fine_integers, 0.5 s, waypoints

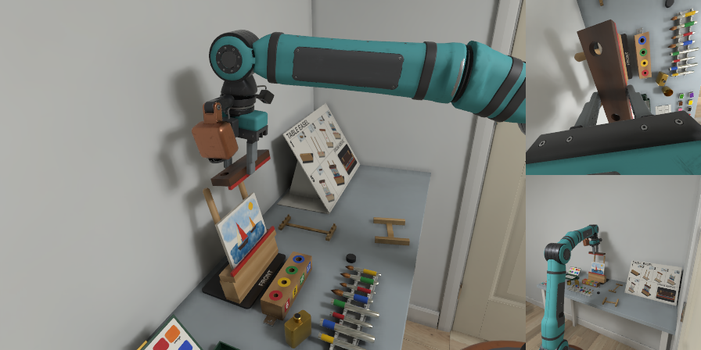R 739 158 316, 12 0 -99, -99 -1 -12, 47. Camera 356 695 588, 47 -78 -42, -87 -48 -8
73950,15813,31583,-21749,21487,-1307,4720

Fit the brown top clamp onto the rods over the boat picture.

74122,16403,31783,-21726,21515,-1290,3760
